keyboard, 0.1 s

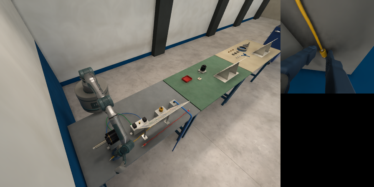R -209 1177 350, -54 84 -10, 18 0 -98, 32. Base. Camera 1196, 1 72 70, 100 -2 0

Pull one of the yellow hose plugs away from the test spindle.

-
